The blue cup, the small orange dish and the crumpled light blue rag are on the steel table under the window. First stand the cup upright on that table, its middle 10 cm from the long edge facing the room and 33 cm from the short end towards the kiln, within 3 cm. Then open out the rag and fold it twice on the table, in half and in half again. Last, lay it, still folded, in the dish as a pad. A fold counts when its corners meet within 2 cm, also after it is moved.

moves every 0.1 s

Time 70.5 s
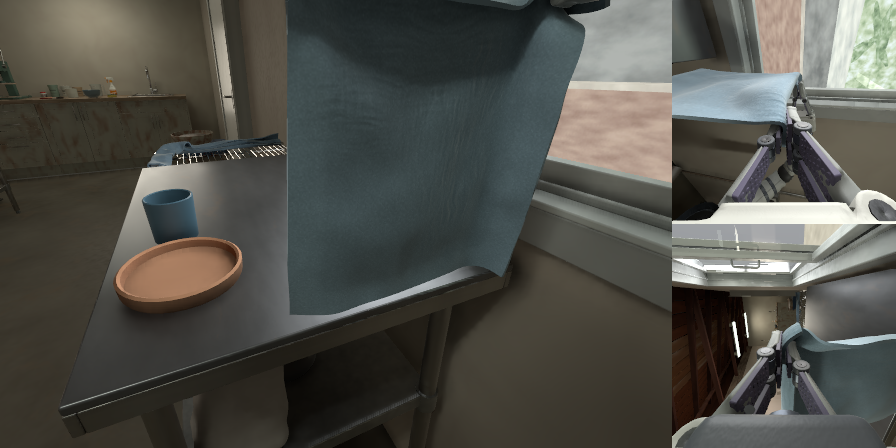C525 R551482334464513592505599487003e604497227 L498481317595520522520402505003e399520300 E521525

hold
hold
hold
L499500500
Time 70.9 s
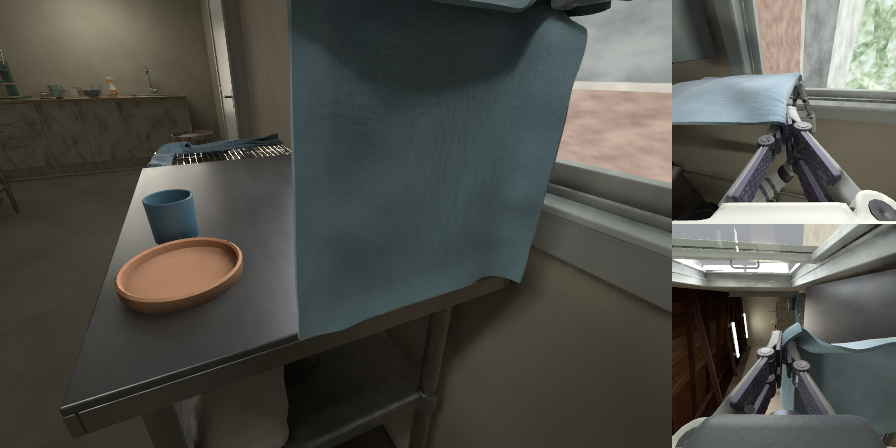C525 R551482334464514592505599487003e604497227 L498481317595520523520402505003e399520300 E521525

R500499500
hold
hold
hold
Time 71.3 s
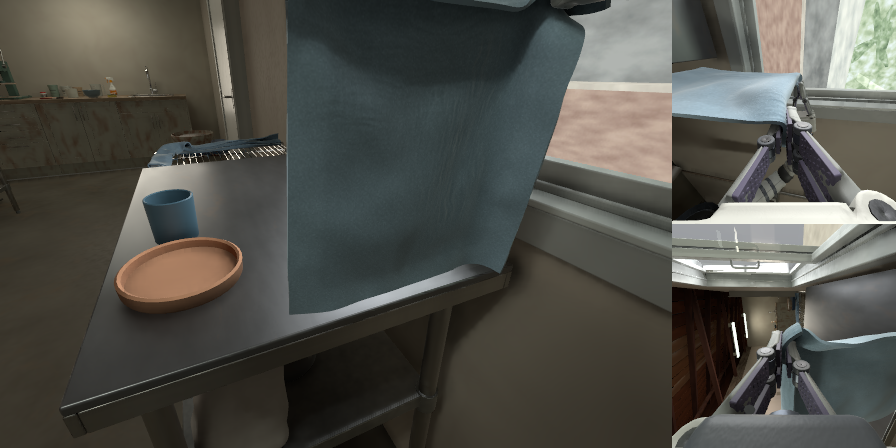C525 R551482334464514592505599487003e604497227 L498481317595521523520402505003e399520300 E521525

hold
hold
hold
hold
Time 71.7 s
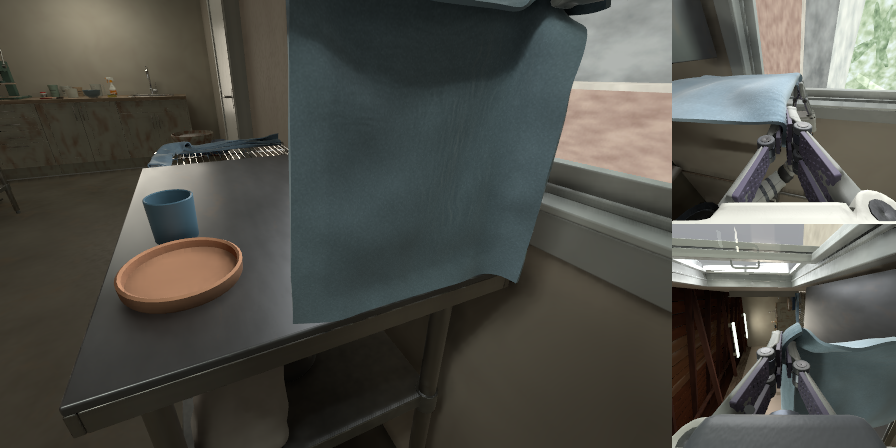C525 R551482334464514592505599487003e604497227 L498481317595521523520402505003e399520300 E521525

hold
hold
hold
hold
